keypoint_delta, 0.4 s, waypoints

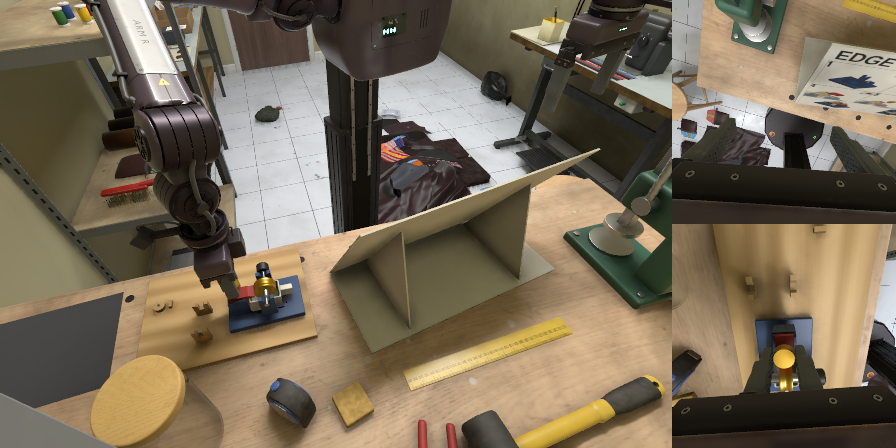R -211 485 345, 0 100 0, -28 0 96, 25. L 396 281 571, 0 100 0, -90 0 -44, 110. Base. Camera 1466, -4 71 71, 100 6 0

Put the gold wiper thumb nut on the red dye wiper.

R500506501493499523507499475 L500500500500499500500500500 B500500500
